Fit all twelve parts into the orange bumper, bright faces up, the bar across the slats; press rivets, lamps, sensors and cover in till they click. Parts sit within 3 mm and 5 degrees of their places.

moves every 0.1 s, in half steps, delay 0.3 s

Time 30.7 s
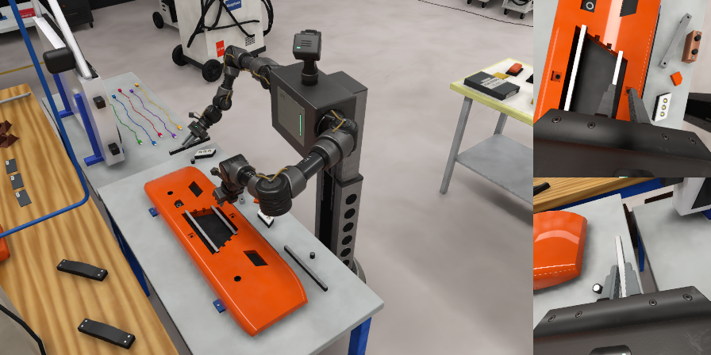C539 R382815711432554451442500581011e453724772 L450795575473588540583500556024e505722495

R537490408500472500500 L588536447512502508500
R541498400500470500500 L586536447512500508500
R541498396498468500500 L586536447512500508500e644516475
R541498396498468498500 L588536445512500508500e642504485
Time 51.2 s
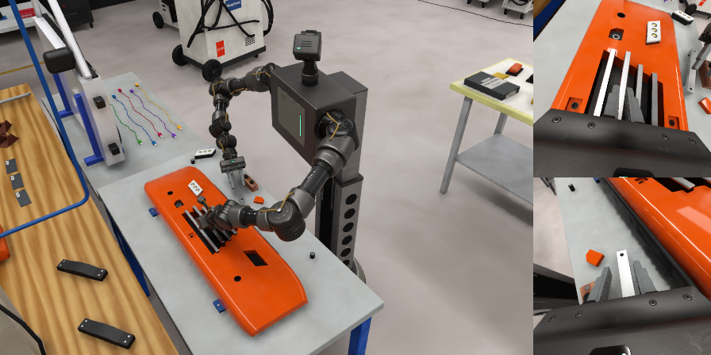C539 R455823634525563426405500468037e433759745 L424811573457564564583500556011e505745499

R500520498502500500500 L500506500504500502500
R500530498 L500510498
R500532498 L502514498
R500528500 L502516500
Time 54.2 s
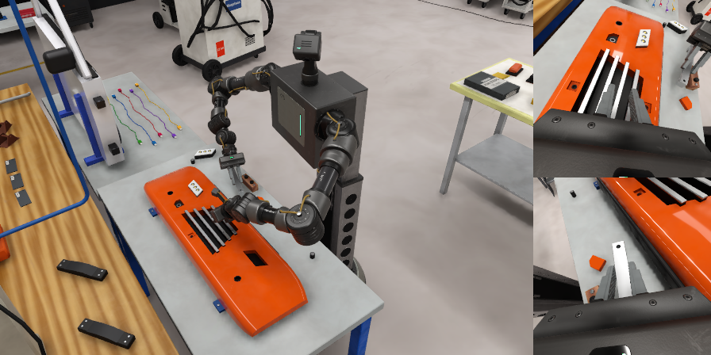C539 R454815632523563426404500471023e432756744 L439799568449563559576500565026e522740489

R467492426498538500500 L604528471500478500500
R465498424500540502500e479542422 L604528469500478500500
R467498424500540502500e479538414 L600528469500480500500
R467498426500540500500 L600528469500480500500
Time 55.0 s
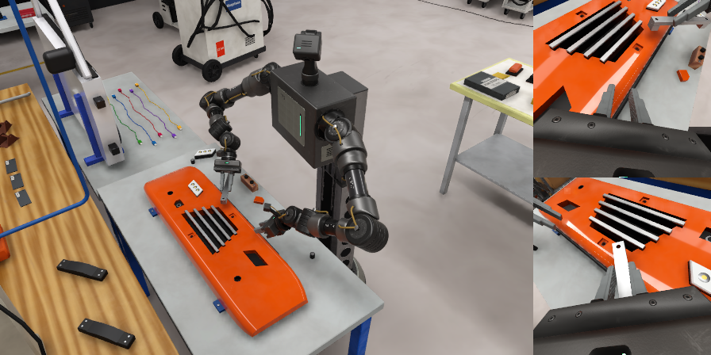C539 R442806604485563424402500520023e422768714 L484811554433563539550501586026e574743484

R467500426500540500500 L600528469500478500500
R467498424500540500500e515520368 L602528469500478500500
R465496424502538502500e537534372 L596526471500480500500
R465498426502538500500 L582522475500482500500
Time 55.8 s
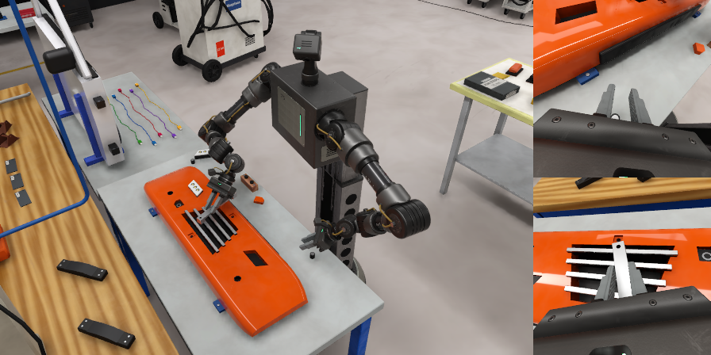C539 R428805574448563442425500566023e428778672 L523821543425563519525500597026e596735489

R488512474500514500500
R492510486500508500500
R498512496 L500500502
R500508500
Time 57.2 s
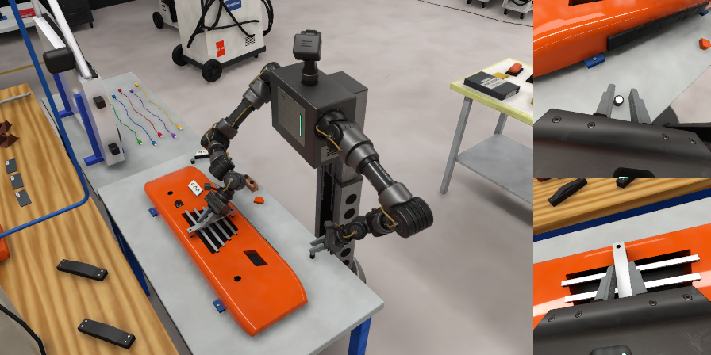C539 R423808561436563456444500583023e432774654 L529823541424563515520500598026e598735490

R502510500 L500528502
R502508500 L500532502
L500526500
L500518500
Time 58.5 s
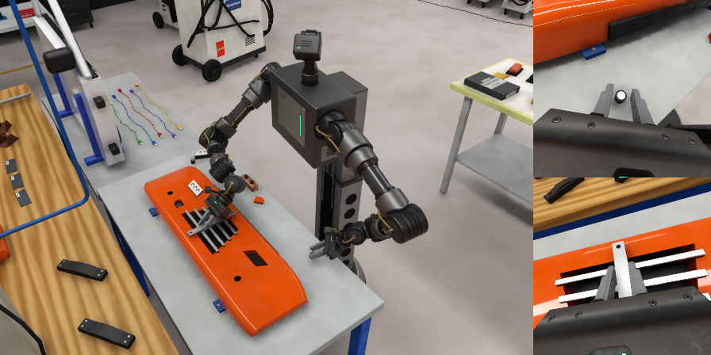C539 R422812561436563457444500583028e430772654 L529831541424563514518500598024e596742491

hold
R502496502
R500490502
R500482500
R500474500 L500498502
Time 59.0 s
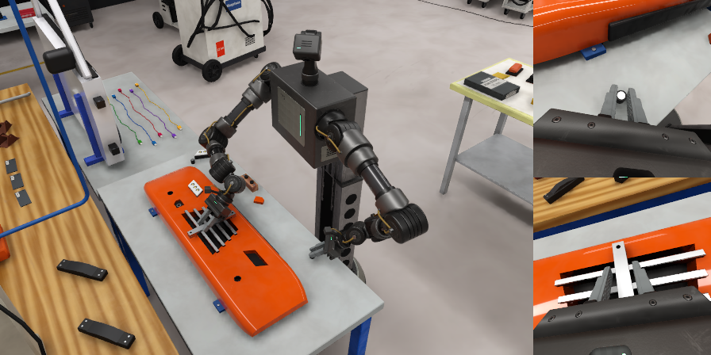C539 R422812561436563457444500583036e430772654 L529831541424563514518500598018e596742491

R496470498500498500500 L500492502
R484470498502494498500 L500480500
R468474496506490492500 L500468500
R452480496508486488500 L500454500
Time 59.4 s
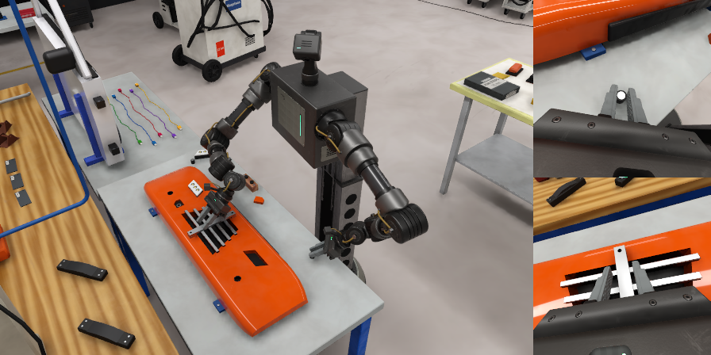C539 R422807561436563456444500583036e432774654 L529830541424563514518500598018e596742491

R438490496510480486500 L494444496
R424500495514476484500 L482438490500498502500
R418506497518472484500 L466442482500494502500
R422508499518470484500 L452450472500490500500
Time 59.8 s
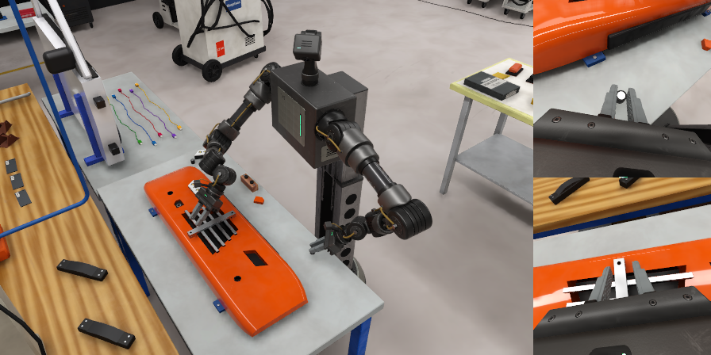C539 R415803560444569454437501578036e434776655 L529823541424563514518500598018e598737490

R432508507516468484500 L436462463500486500500
R442508518514468486500 L420474455500482500500
R456506530514466490500 L410482449500480500500
R474508544512466494500 L406486445500480500500
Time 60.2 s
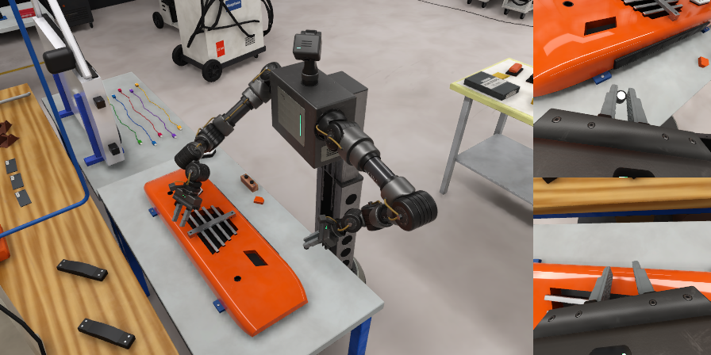C539 R397805560464581454421500561036e425765654 L520811535423563509511500599018e599727489

R494510558508464496500 L406486445500480500500
R509508570504464498500 L406484445500480500500
R525506580502466500500e473502586 L406484445500480500500e448518484
R543506586498468500500e471496608 L406484447500480500500
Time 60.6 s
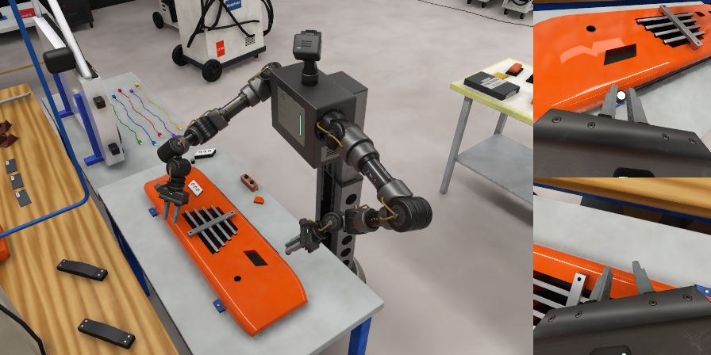C539 R391806567478586455410500543036e421759656 L503808525422563499499500600018e595729488

R557508592494470500500e473490624 L404482445500478500500
R567508591492474500500e485496626 L406484445500478500500
R571508589490476500500e501512620 L412488449500480500500
R575506587488478500500 L420492453500482500500
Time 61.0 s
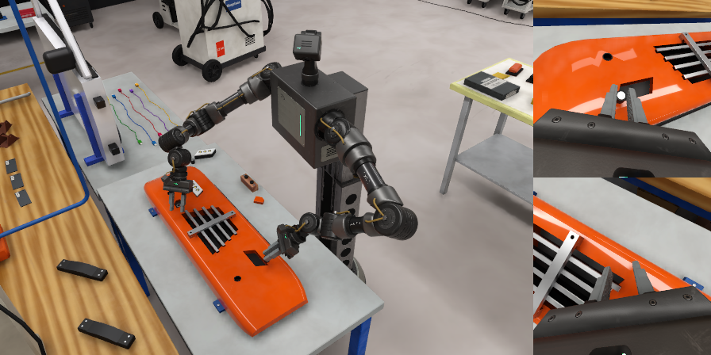C539 R399808586490586450402499518036e414759679 L481805513423563487483500599018e582735484

R575504585486480500500 L434500461500486500500
R575504583486480498500 L452510472500488498500
R577504585486480498500 L466516482
R577502583486482498500 L482520490498496500500
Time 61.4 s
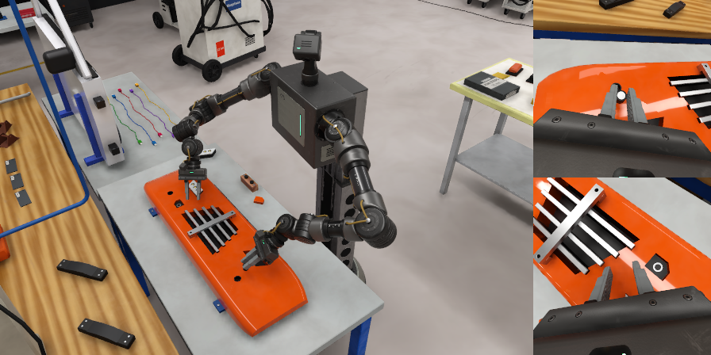C539 R413809603498582442400499502036e416762703 L464803503425563477471499596018e568738482

R579502581484484498500e555512610 L492520496
R579502581484484498500e563506610 L500518498
R577504581486484498500 L502510500
R577504579486484496500
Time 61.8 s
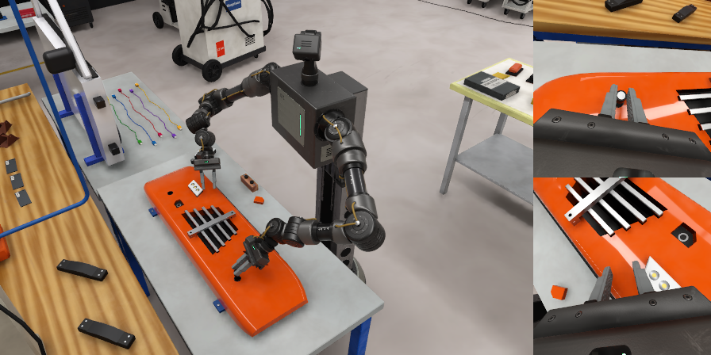C539 R427810619506576436400500491036e422764721 L460807500427563474467500594018e563740482

R579504581484486496500
R577502579484486496500
R573504575486486496500
R565508567486486496500 L500500500
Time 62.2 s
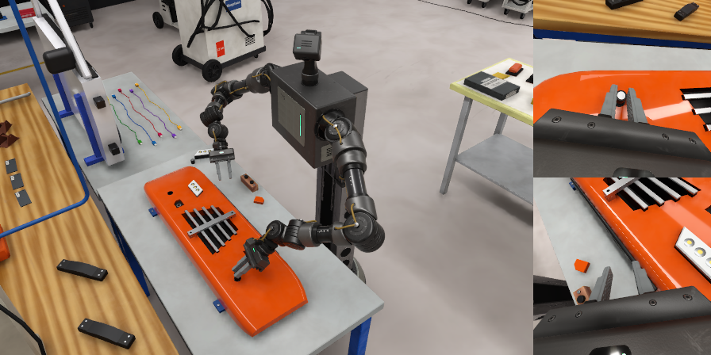C539 R445810637515568428402500479036e439761749 L460809500427563474467500594018e563742482

R554514554488490496500
R542520544492492498500
R528524530496494498500
R516524516
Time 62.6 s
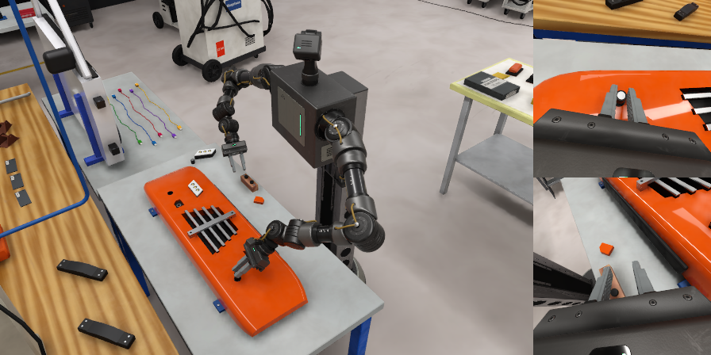C539 R459812651524561424405500470036e449751763 L460808500427563474467500594018e563742482

R508522508498498498500
R504518502
R500512500500500500500
hold
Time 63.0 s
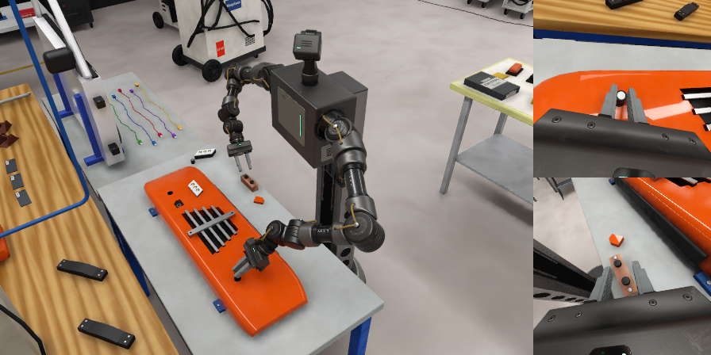C539 R463817656527559423406500467036e452750766 L460809500427563474467500594018e563742482

hold
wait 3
R500500500500500500494 L500506500502498502500
R500502500 L502512500
R500510500 L502514502
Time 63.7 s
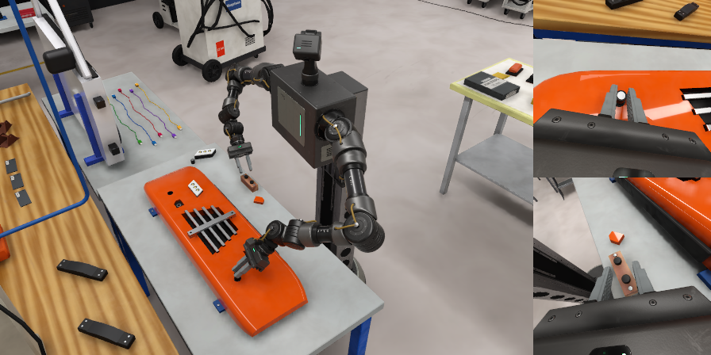C539 R463818656527559423406500467036e453751766 L460809500427563474467500594018e563742482

R500518500 L500512502
R500528500 L500514502
R500532500 L500514500
R500526500 L500512500
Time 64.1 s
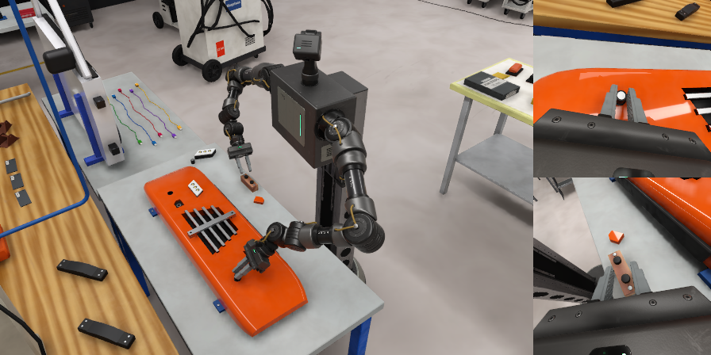C539 R463819656527559423406500467030e453752765 L460811500426562474466499594018e563743483

R500518500 L500510500
hold
R500504502
hold
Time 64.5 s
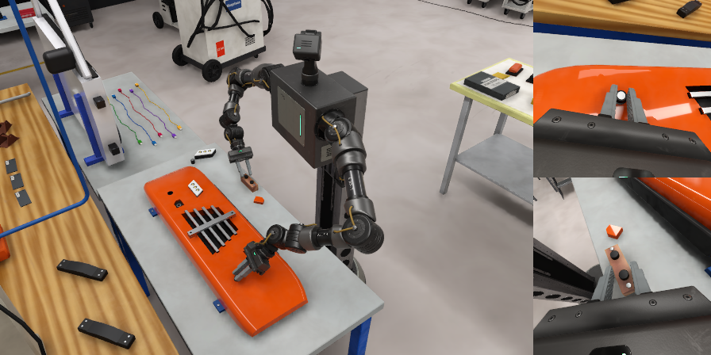C539 R463825656527558423406500467030e454756764 L460814500426562474466499594018e563745483

hold
hold
R500500500500500500470 L500500500500500500518
hold
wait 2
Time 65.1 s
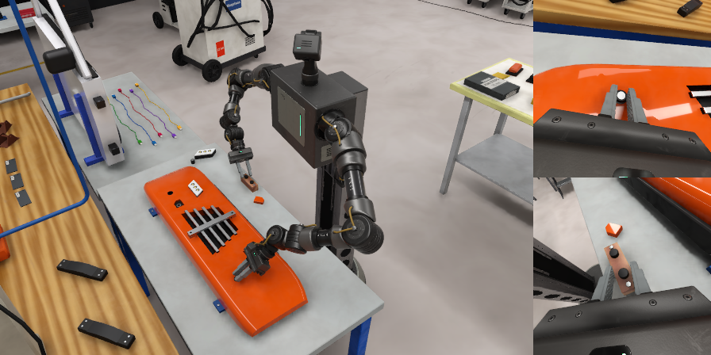C539 R463826656527559423406500467026e454756764 L460814500426562474466499594018e562745483

hold
hold
L500494500
L500484500
R500498500 L506480490498500500500
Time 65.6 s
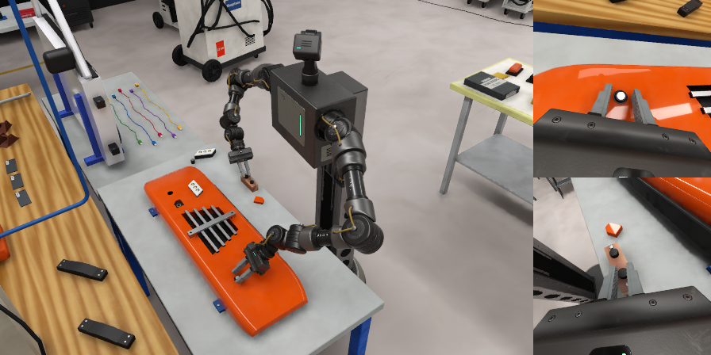C539 R463826656527559423406500467016e454756764 L460814500426562474466499594036e562745483

L514490472496502498500
R500490500 L514502468496502496500
R500480500 L508510480
R500468500 L504518494
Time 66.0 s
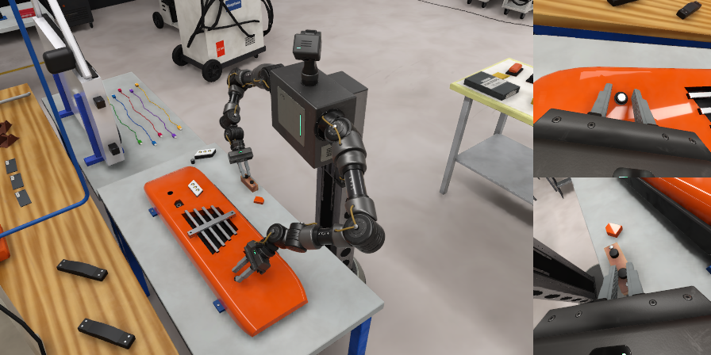C539 R463826656527558423406500467016e454756764 L461811498427562474467501594036e565743483

R500454500 L502528498
R496444494500502500500 L506538498
R490440480 L510552496
R482444462500504500500 L510550494
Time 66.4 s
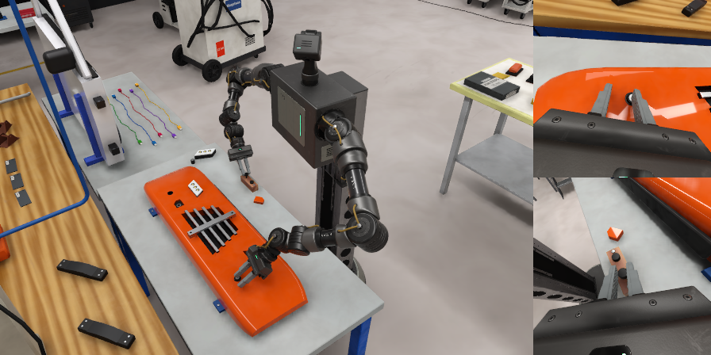C539 R463819656526559423406500467016e453752765 L462813495426562473467501594036e566743483

R472452444502508498500 L506536496
R463466426502510498500 L502516498
R455478410500512500500 L500498500
R451484404500514500500 L498464502
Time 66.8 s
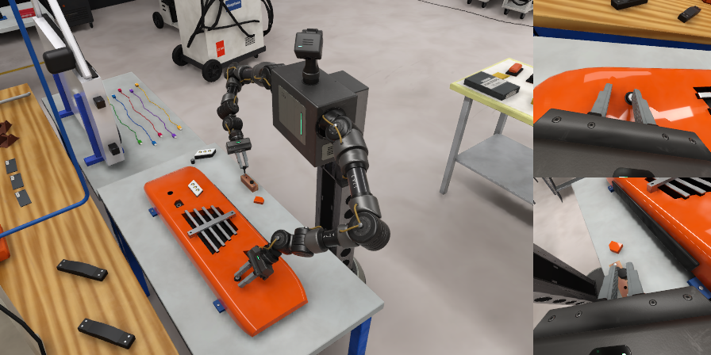C539 R460808650524559422404500471016e449751763 L462813495424560474467500594036e567744483

R453486402500514500500 L498422502
R455488406500514500500 L502404510498504498500
R453490404500514500500e453544402 L504414520498510500500
R451490402500516502500e455534402 L504440534500516500500
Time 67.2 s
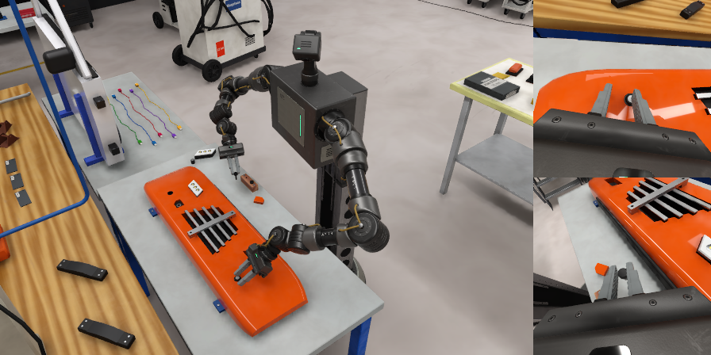C539 R451804631517559421402500479016e441765748 L462806495427563474467501594036e567739482

R451490400500516502500e459530400 L504466548502522500500
R453490402500514500500e465526398 L506488562500530502500
R453490402500514500500 L507506574500536502500
R453490404500514500500 L509518582500540502500
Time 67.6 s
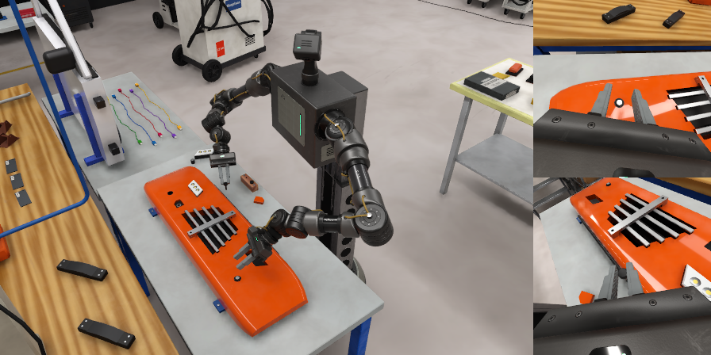C539 R441802611508559419401500490016e432773728 L463793502424563481477502597036e569733481

R453490404500516500500 L509524586502542502500e500510502
R451490404500516500500 L509524586502540502500
R451490402500516502500 L509522584502540502500
R451490404500514502500 L511524584502540502500
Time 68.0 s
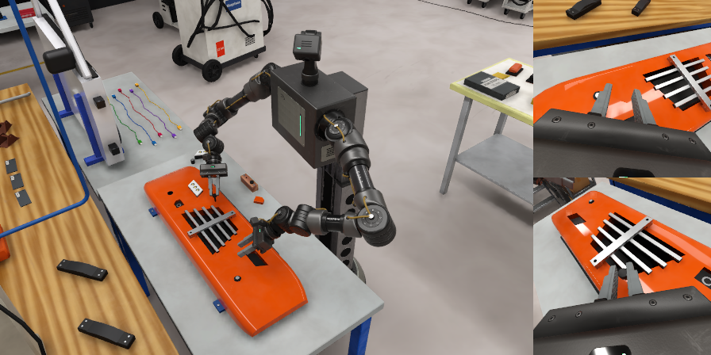C539 R431800591501559419400501499016e426776707 L464795518421562502504502600036e571734481

R453490404500514500500 L511522584502540502500
R455492410500514500500 L511522586502540502500
R459494420500514500500 L509524582502540502500
R465500434500512502500 L509524584502542502500
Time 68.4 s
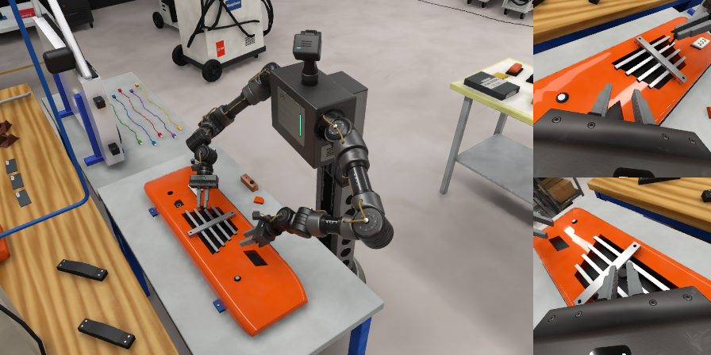C539 R422798573493559419400500508016e424776692 L466799534424561522528501596036e569737482

R474504450500508502500 L511522584500542502500
R482508468500506500500 L511522586500540500500e448522506
R488510484 L511522586502540500500e446522506
R494512494 L509522584502540500500e440524510
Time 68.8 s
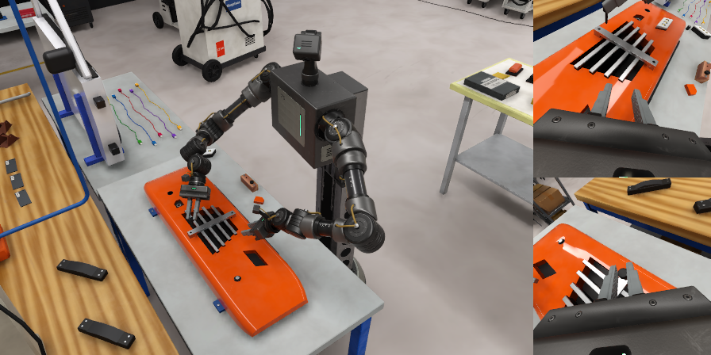C539 R414798555486559420401500517016e424773672 L469805553434559546558501582036e561744483

R498510500 L511524584502540500500e438526514
R500506500 L511522582502540500500
L511520582502540500500
L511522582502540500500
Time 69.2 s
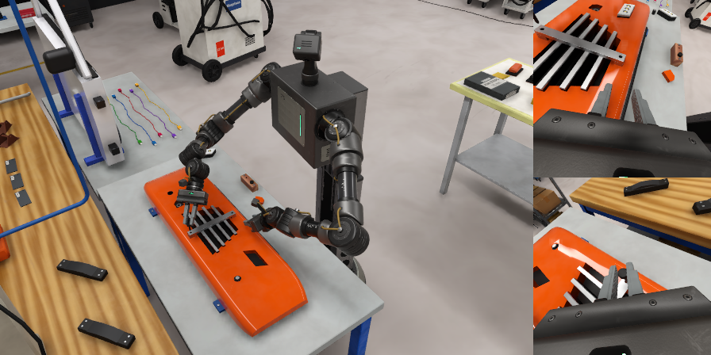C539 R412800553485559421402500519016e425773670 L471810571449558564579501562036e549749485

L511522582502540500500
L511522582502540500500
L511522582502540500500
L511524582502540500500
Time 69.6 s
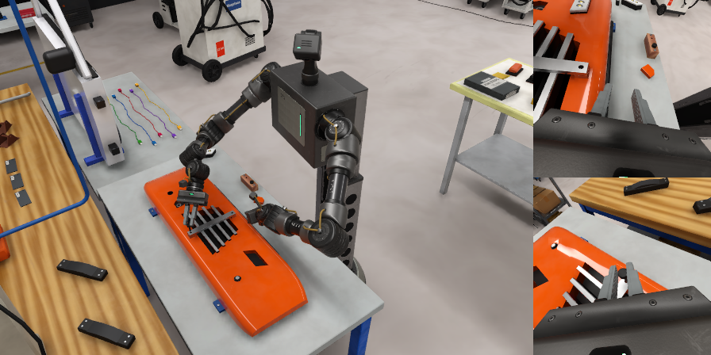C539 R412800553485559421402500519016e425773670 L473814588470557576593500537036e534755490

L511522580502540500500
L511522580502540500500
L511522582500540500500e407510567
L509520576500536500500e413508569
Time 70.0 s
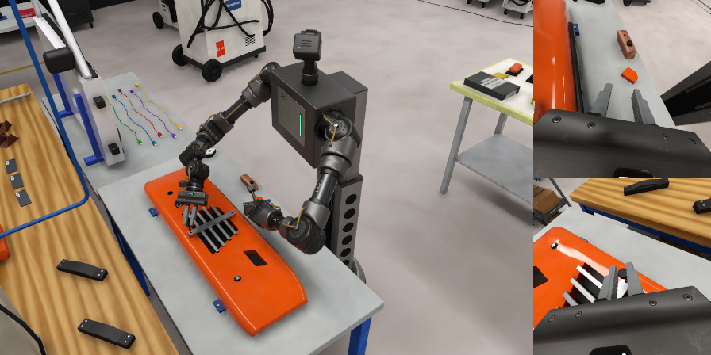C539 R412800553485559421402500519016e425773670 L475819605493556583600500509036e517760500

L507516566500530500500e430506563
L508514550502524500500
L508510538502520500500
L504506522500512500500
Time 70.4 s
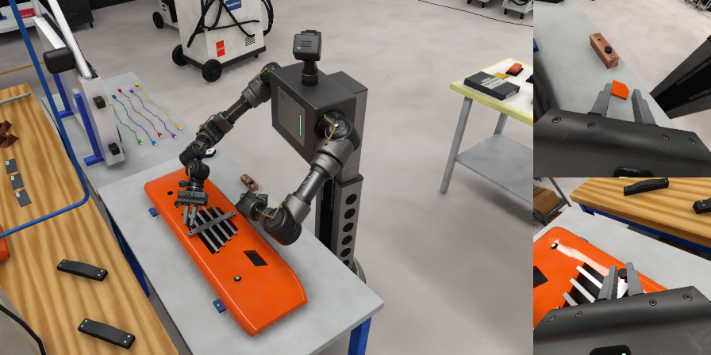C539 R412800553485559421402500519016e425774670 L477823620514555582599500483036e500762513

L502502510
hold
hold
hold
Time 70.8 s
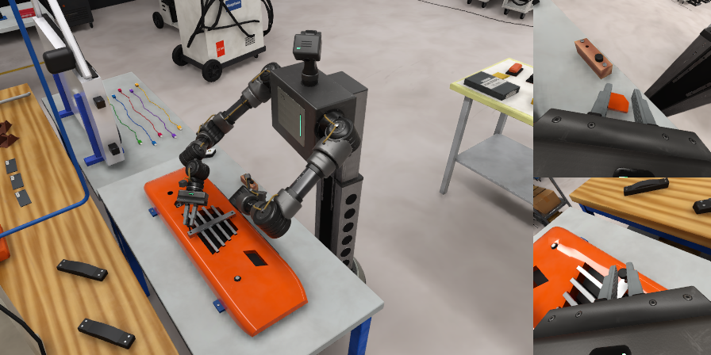C539 R412800553485559421402500519016e425774670 L478825626522555581596500474036e494763520

hold
R502502502 L500500500500500500520
R502504502
R502506502 L500500500500504500500
R500508500 L500502500500508500500
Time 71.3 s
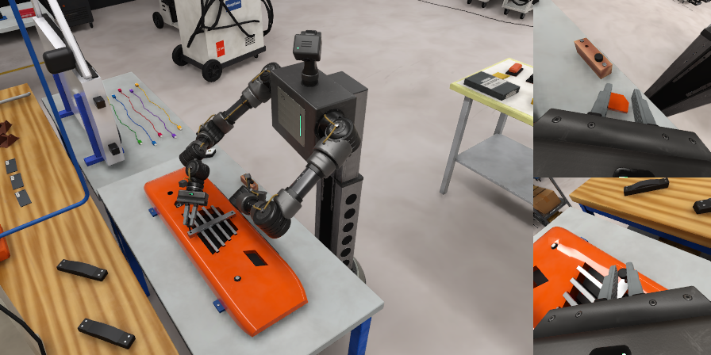C539 R412800553485559421402500519016e425774670 L478825626522555581597500474036e494763520

R500512500 L500510500
R500516500 L500518500500504498500
R502524500 L502526500
R502530500 L502528500500500500500
